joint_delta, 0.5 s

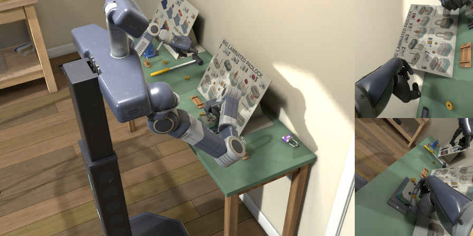R joints 16 50 -75 78 74 -65 -45, 428 75 57, 0 1 -100, -9 100 1, 3, tips 18 34 107, 19 59 109, 6 45 70, -10 42 62, -22 40 56. L joints 81 39 -47 92 72 -76 -75, 496 426 183, 49 13 -86, -64 73 -25, 14, tips 17 -26 106, 17 -68 108, 7 -43 74, -10 -40 66, -22 -39 59. Torso joints 661. Base. Camera -299 -1254 1346, 30 71 -64, 90 -42 -5

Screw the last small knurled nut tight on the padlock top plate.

R500499499500498500500505t496497499i502504499m500500500r500500500l500500500 L500500500501500500500501t500500500i500500500m500499499r500500500l500500499 B500500500
